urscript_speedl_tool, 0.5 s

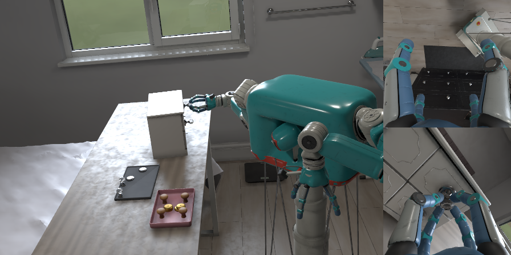R -96 888 2261, -100 0 -8, -8 -8 99, 20, tips 0 -17 123, 16 0 122, 0 17 122, -17 0 122. L 273 791 1140, 2 100 -1, -69 2 73, 126, tips 0 73 123, 73 0 123, 0 -73 123, -73 0 123. Base. Camera 1065, -4 41 91, 99 11 0

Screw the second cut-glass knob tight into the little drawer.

speedl(in_tool([0.001, 0.000, 0.001, 0.00, 0.00, 2.22]), a=5) # right
rq_move(244) # right
set_thumb([0.000, 0.000, 0.000]) # right
set_index([0.000, 0.000, 0.000]) # right
set_middle([0.000, 0.000, 0.000]) # right
set_ring([0.000, 0.000, 0.000]) # right
speedl(in_tool([0.000, 0.000, 0.000, 0.00, 0.00, 0.00]), a=5) # left
rq_move(0) # left
set_thumb([0.000, 0.000, 0.000]) # left
set_index([0.000, 0.000, 0.000]) # left
set_middle([0.000, 0.000, 0.000]) # left
set_ring([0.000, 0.000, 0.000]) # left
set_base([0.000, 0.000, 0.000])
